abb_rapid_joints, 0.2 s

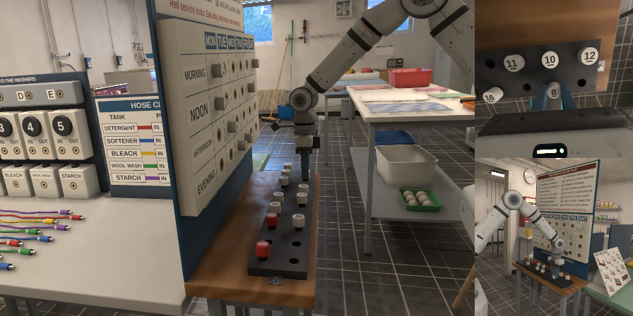R joints 8 32 103 0 46 -15, 584 -74 896, -1 0 -100, 12 -99 0, 25. Torso joints 462. Camera 400 917 1249, 36 -89 -28, -93 -36 -7
MoveAbsJ [8.1,31.5,103.3,0.3,45.5,-15.0], vmax, fine, tool0;
g_MoveTo 25.5;
Set_torso [462.1];

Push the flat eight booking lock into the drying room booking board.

MoveAbsJ [8.1,31.3,103.2,0.5,45.9,-15.2], vmax, fine, tool0;
g_MoveTo 0.4;
